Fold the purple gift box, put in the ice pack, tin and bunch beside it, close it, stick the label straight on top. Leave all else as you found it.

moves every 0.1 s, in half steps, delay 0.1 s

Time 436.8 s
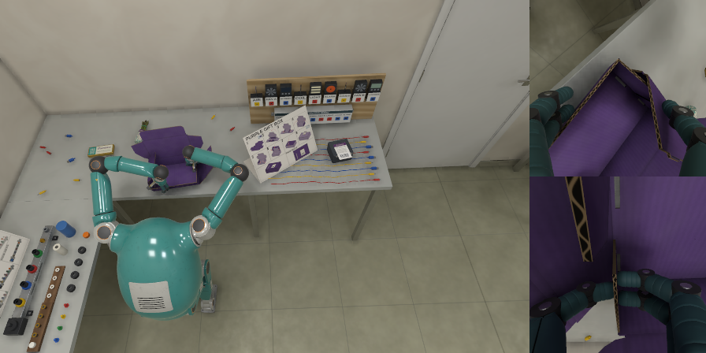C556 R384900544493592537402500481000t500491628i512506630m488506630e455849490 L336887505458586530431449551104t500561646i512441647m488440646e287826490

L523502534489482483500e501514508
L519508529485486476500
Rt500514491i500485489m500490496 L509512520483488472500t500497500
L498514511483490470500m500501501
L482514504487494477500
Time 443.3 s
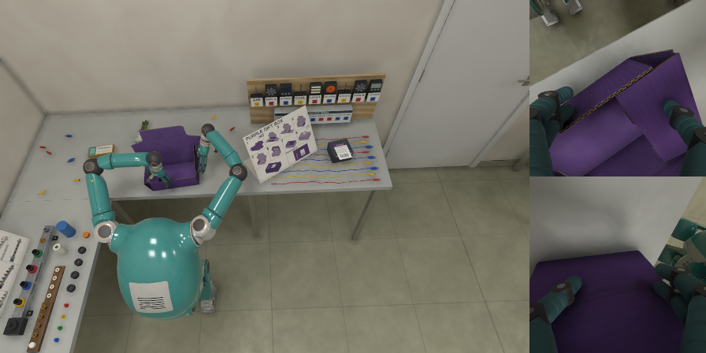C556 R392888532463583458523464410086t500448646i512551647m488551647e451854494 L336889509479597511414477544104t500562645i512441647m488440647e274833491

R483492506469552507500e517502489 Lm500506501
R477496502485558495500
R472502500499560481500m500499500
R470508500510554469500m500498500 Lt500473502
R470512500515548460500
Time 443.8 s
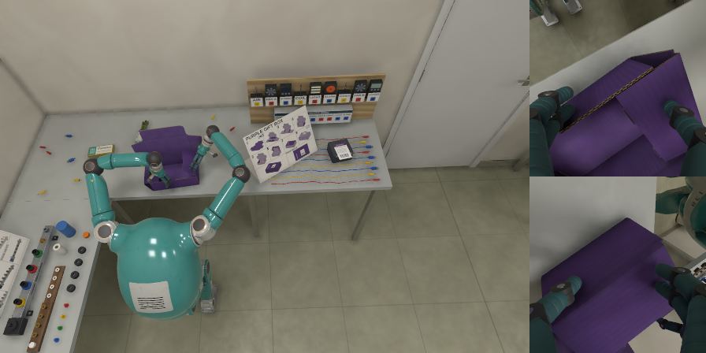C556 R386887532451583473474456414087t500448646i512551647m488553646e457851489 L336890509479597511414477545105t500563645i512441647m488441647e274833491

R471522502519538453500e483454494
R475530501524528449500e465452504
R482538498533512450500e466462506
R492542495537496456500i500497501m500501500e475472503 Lt500472502
R502534495533484469500i500496501
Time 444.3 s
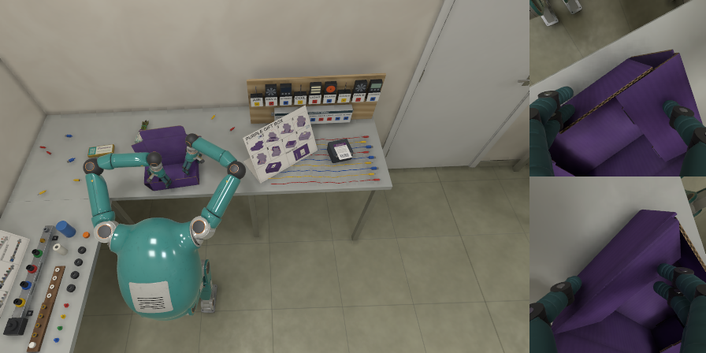C556 R381895531488599504447497415086t500448646i512553646m488551646e450840489 L336890509479597511414477545104t500562645i512441647m488441647e275833491

R507520495523480481500
R506510500511486490500
Ri500498500
hold
Ri500499500
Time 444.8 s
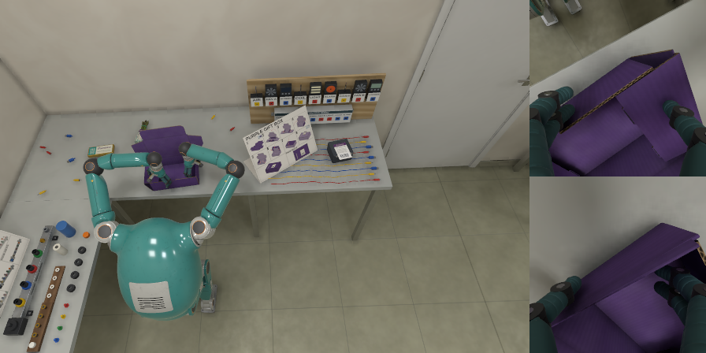C556 R382897531497599514456511411085t500448646i512550647m488551646e450839489 L336890509479597511414477545104t500562645i512441647m488441647e275833491

R501502502498502501500t500504500i500495500m500495500
R503502501499512503500t500505500
R506502500497522503500i500495500m500494500 Lt500471502
R508502497496526501500t500503500i500495500m500495499
R506504493496528500500i500499500m500495497
R504504492494528500500t500502500i500501500m500494494
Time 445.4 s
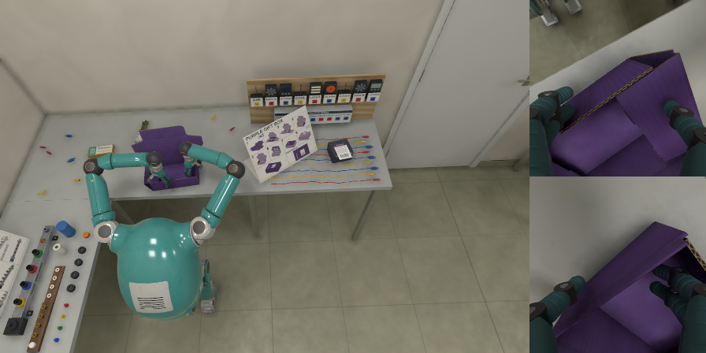C556 R384897530497599512441508420076t500453646i512547647m488544646e451839488 L336890509479597511414476545104t500562645i512441647m488441647e275833491

R504504492494528502500t500502499m500495493
R505504492493528505500t500503498i500501500m500496493e508496493
R505504492493526509500t500504496m500496493e513496489
R504506492493526511500t500505493m500495493
R502506493493528511500t500504493m500495494
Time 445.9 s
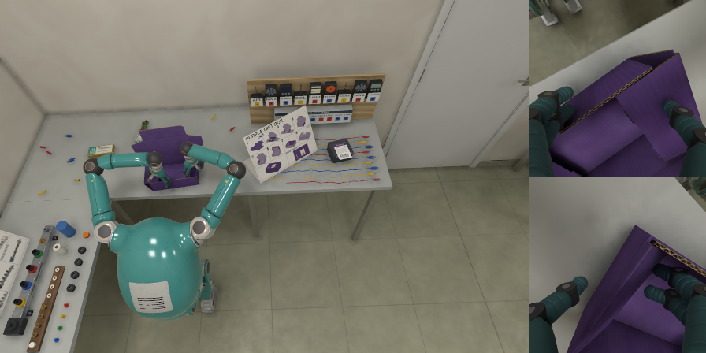C556 R385898527495600507422500438067t500458643i512548646m488535635e453839486 L336890509479597511414476545104t500562645i512441647m488441647e275833491

R501506491491528510500t500504493m500495496
R502506493491526510500t500503495m500496498
R500506494492526512500m500496499
R498508494490526512500t500502498m500495500 Lt500470502
R497510492489528510500t500502498m500500501
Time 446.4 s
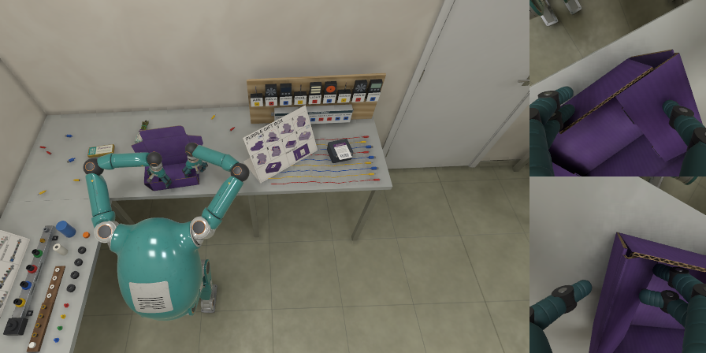C556 R385899524485599502409487460058t500464634i512548646m488529630e457841484 L336890509479597511414476545104t500562645i512441647m488441647e275833491

R497514492488528509500t500502497m500501500 Lm500505501
R500514494489526510500t500502497e514504491
R503514497489524510500t500502497e516506490
R504512500491514510500e516506490
R505512502495504510500e516508490
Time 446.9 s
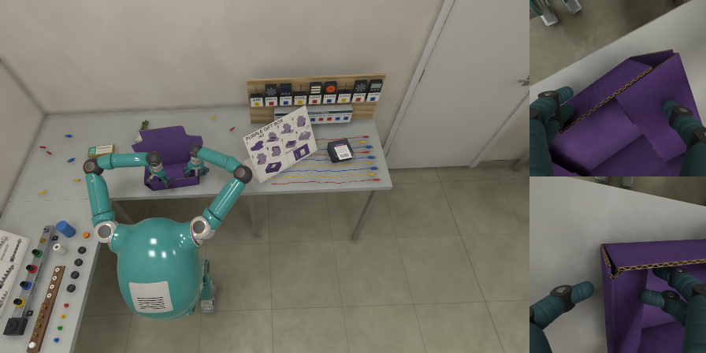C556 R385902521476597497404475485055t500467630i512548646m488531630e461843482 L336889509479597511414476545104t500562646i512441647m488440647e275833491

R506510504498500511500t500500501m500500501e517512489 Lt500471501
R506508504497500510500t500501505i500494500m500496499
R506506504499500509500t500508502i500486499m500491497
R506504504500500511500t500515498i500478498m500486495
R508504504498500511500t500516495i500481498m500485495
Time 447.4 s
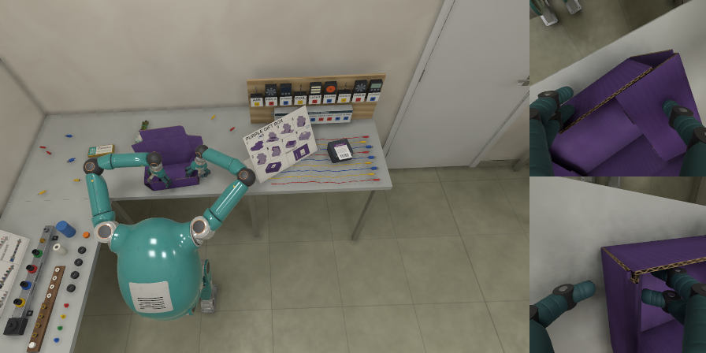C556 R386903521466594495407466486046t500471632i512539646m488530630e465846479 L336889509479597511414476545104t500562646i512441647m488440647e275833491

R508502505498500511500t500511495i500487498m500486495
R510500505497500510500t500510493i500490495m500481494
R513500506498502511500t500510493i500487481m500476493
R515502505500502511500t500508495m500477492
R515504505499500509500t500507497i500493487
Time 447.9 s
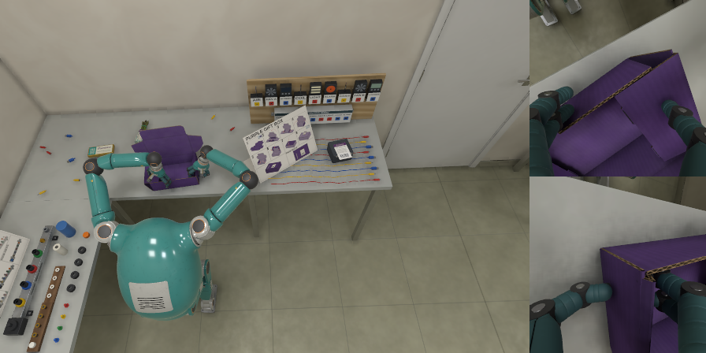C556 R386904522457590493411456487019t500487625i512523637m488523632e468848477 L336889509479597511414476545103t500561646i512441647m488440647e275833491

R513504506498500507500i500498496 Lt500473502
R511504507i500499499m500481489 L496532500
R510506505i500498500m500480489 Lm500507500
R510508505m500480488
Rt500503499m500479488 Lt500474502
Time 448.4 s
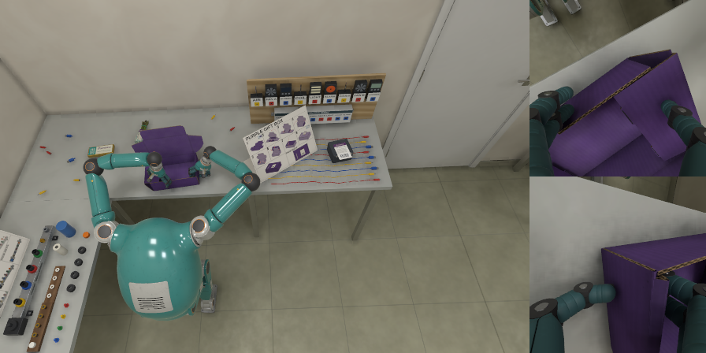C556 R387904522453588493413453486016t500489624i512524632m488522632e469849476 L336889509479597511414476545103t500560646i512441647m488440646e275833491

Rt500507498i500494498m500475486
Rm500475486
Rt500507498i500496499 Lt500475502m500507501
Ri500498500m500475485
Ri500499501
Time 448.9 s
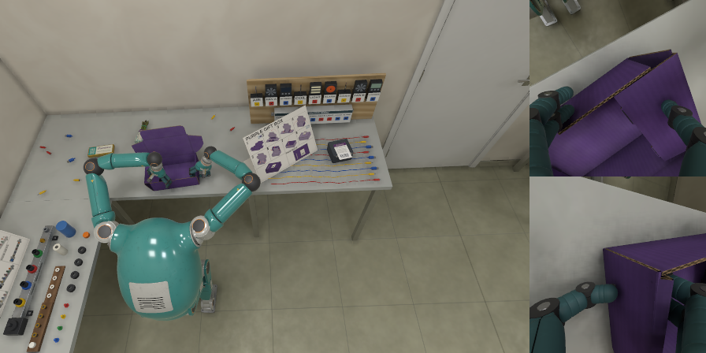C556 R387904522454588493413453486012t500492623i512521632m488519632e470849476 L336889509479597511414476545103t500561646i512441647m488440646e275833491

Rm500476484 Lt500475502m500507502
R506506504i500499500
R506512504 Lt500476502
R506518504
R506522504t500502502i500494493m500478487
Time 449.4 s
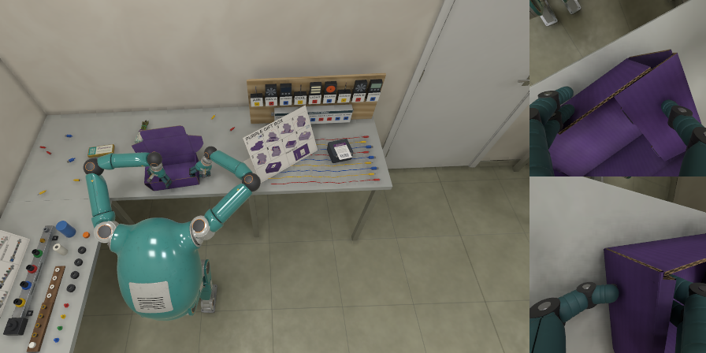C556 R387905522453588493413453486010t500493622i512521632m488518631e470850476 L336889509479597511414476545103t500561646i512441647m488441647e275833491

R504524505t500500504m500479488 Lt500476502
R504528505t500500504i500498497m500479488
R503530503t500501503i500498498m500483495 Lm500506501
R505532502 Lt500477502
R505532502
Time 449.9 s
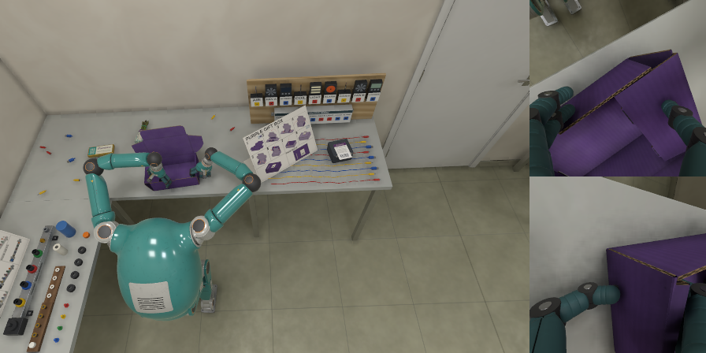C556 R387907522453588494413452486007t500494621i512519628m488517630e470850476 L336889509479597511414476545103t500561646i512441647m488441647e275833491

R505532502
R503536503
R503538503
hold
Lm500505501
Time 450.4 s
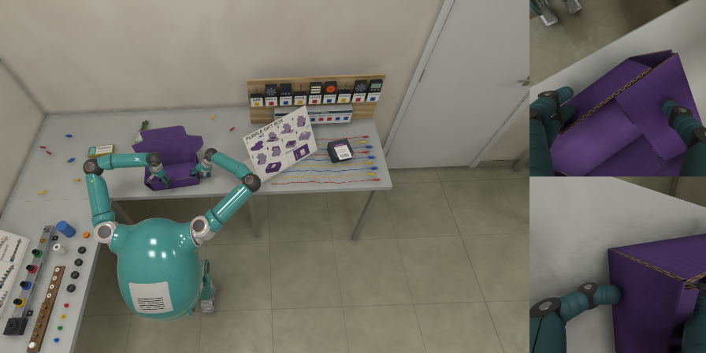C556 R387907522453588495413453486007t500494621i512520628m488517631e470851476 L336889509479597512414476545103t500561646i512441647m488441647e275833491

hold
Lt500478503
hold
L496530501t500478502
L495524504m500504500
L495520504
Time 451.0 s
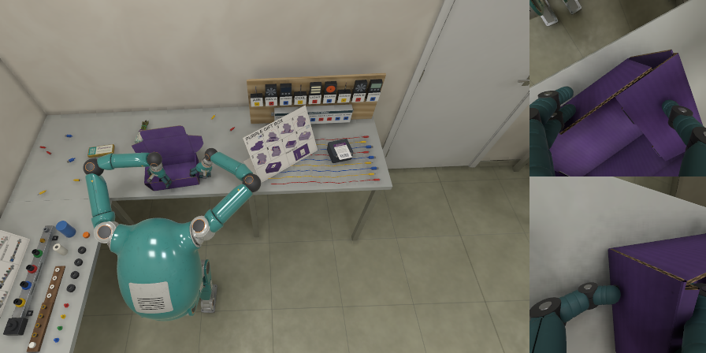C556 R387907522453588495413453485007t500494621i512520628m488517631e470851476 L336889509480597511414477545103t500561646i512441647m488441647e275833491

L497520503
Lt500479502m500504500
Lt500480502
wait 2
R505540502t500500503i500498499m500484494 Lt500481502
Rt500499504
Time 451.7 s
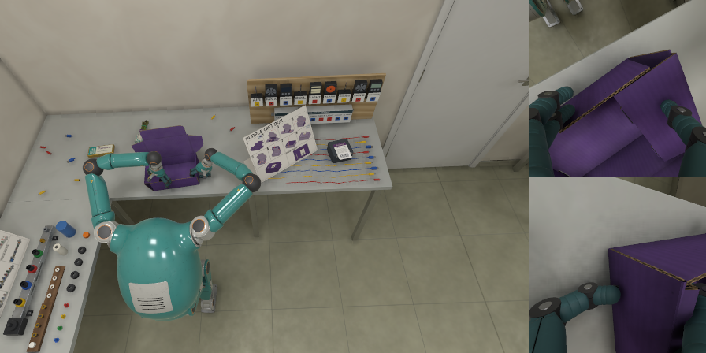C556 R387907522453588495413453485007t500494621i512520628m488517631e470851476 L336889509480597510414478545102t500560646i512441647m488441646e274833491

R505542502t500498504i500499500m500485495
R504544500i500499500m500486495 L499522503t500482502
Ri500501500 Lm500503501
Rt500499503
Rm500487496
Lt500483502
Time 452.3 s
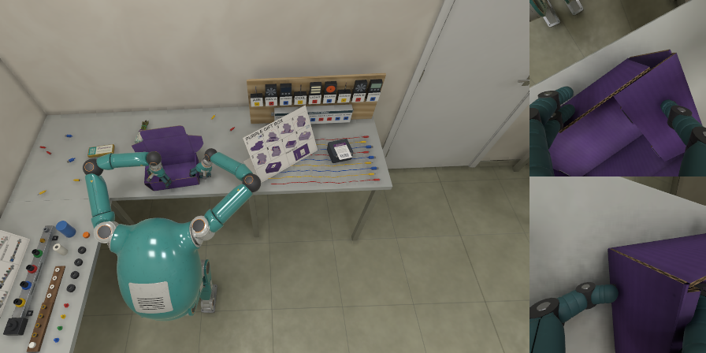C556 R387908522453588496413453485011t500491624i512521628m488516631e470851476 L336889509481598510414478545102t500560646i512441647m488441647e274833491

Rm500488496
R507544502
hold
R507546502 Lt500484501
R507546502
R506546504
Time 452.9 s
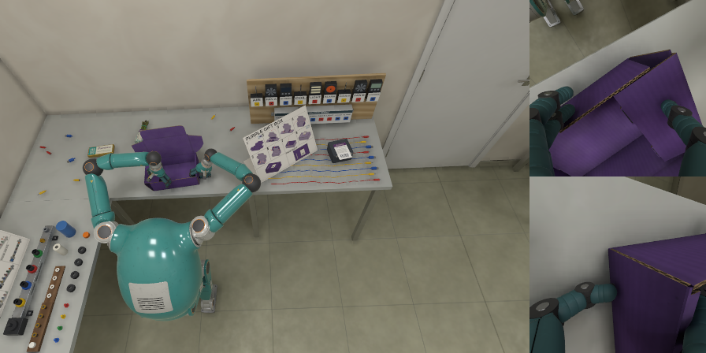C556 R387908522453588496413453485011t500490624i512521628m488516631e470851476 L336889509481598510414478545103t500561646i512441647m488441647e274833491

R507546506 Lt500485502
R508544499
R508542493t500500502i500500501m500489497
R507544495t500497503i500503502m500491498 Lm500502500
R506544498t500495504i500504502m500493499 Lt500486502
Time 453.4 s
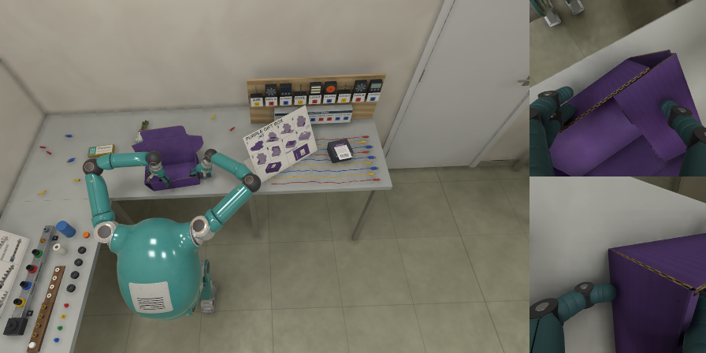C556 R387909522454589496413454485012t500490625i512522629m488516631e470851476 L336889509481598510413478545102t500560646i512441647m488441647e274833491

R504544500
Lt500487502m500503500
hold
hold
R506526500t500496503m500493498 Lt500488502i500499500m500502500
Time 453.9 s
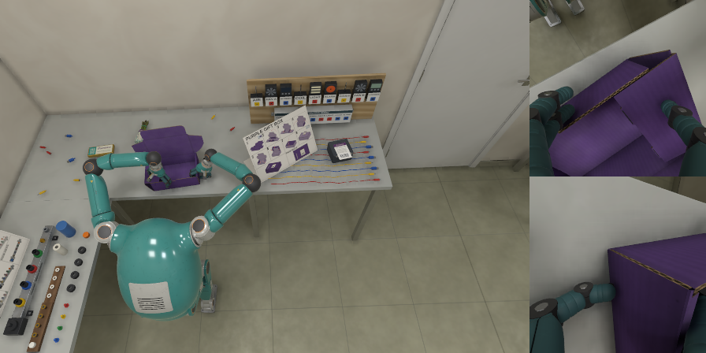C556 R387909522454589496413454485015t500489625i512525630m488516631e470851477 L336889509481598510413478545103t500560646i512441647m488441646e274833491

R506510498t500498501m500497499 Lt500490502i500498500m500500501
R506496500t500500499m500501500 Lt500491502
R504482500t500500499i500502500m500503500 Lt500492502
R503478503t500498499i500504500m500503499
R501486502t500496500i500505500m500503499 Lt500492502
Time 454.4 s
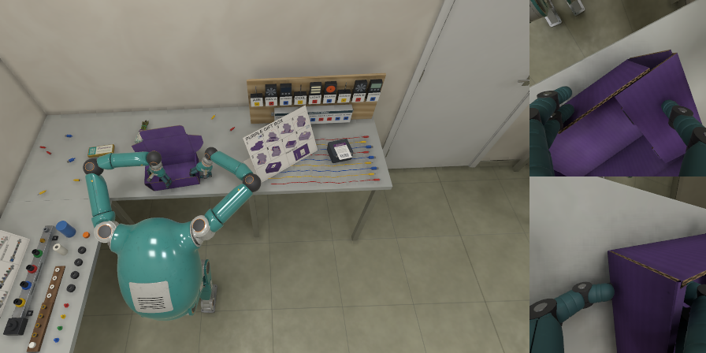C556 R388905522454588493413453487019t500487625i512527630m488519632e470851476 L336889509481598509413479544105t500562646i512439647m488440647e274833491

R499496503t500486503i500510507m500511499 Lt500492502m500500499
Rt500482507i500515516m500521506 Lm500499500
Rt500480514i500521515m500526515
R500498504t500473517i500519509m500524514 Lt500492502
R497478503t500478513i500513503m500513508e494484500
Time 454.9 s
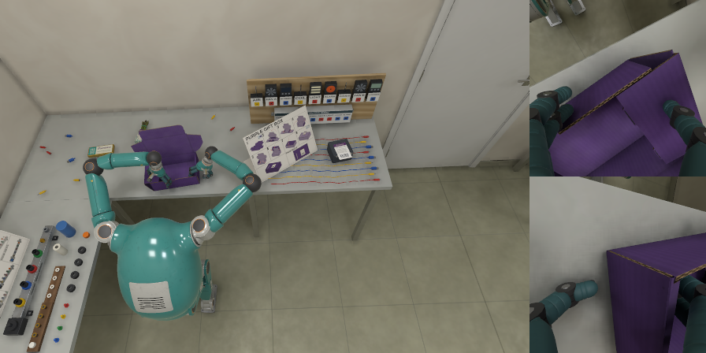C556 R388904522453588493413453487070t500462640i512550646m488547644e470850476 L336889509481598509413479544107t500563646i512439647m488439647e274833491

R495454504502500495500i500504500
R495438504508500476500t500492501i500498500
R489428506515500458500t500498500i500496500
R465434515516494451500
R436448524510488452500e384438562 Lt500492502
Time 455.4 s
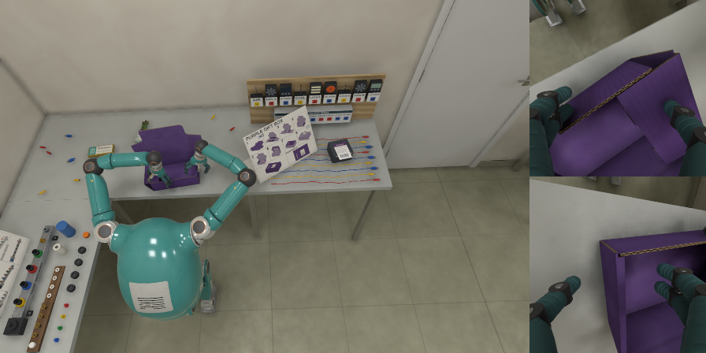C556 R386888523477597501404478482088t500447646i512552647m488552647e460839481 L336889509481598509413479543107t500563646i512439647m488439647e274833491

R411472531501482463500e366452564
R403498532495480474500
R426536525494484485500
R452568515495490493500
R481584507e480528522
